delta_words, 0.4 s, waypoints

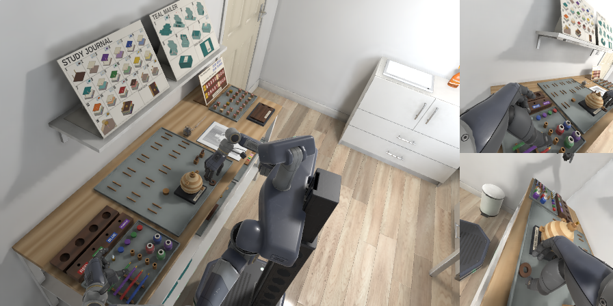R 112 1261 1076, 0 100 0, -67 0 -74, 43, tips 15 18 124, 24 76 126, 6 76 125, -10 40 66, -21 39 60. L -221 1075 509, 40 63 66, 78 14 -61, 59, tips 15 3 124, 15 -97 126, 6 -44 74, -10 -41 66, -21 -40 59. Base. Camera 1321, 11 70 70, 99 -15 0

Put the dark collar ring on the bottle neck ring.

R right 1 down 40 near 1 ccw 1 close 1t500500500i500500500m500500500r500500500l500500500 L right 0 open 1t500501500m500500500r500500500l500500500 B500500500
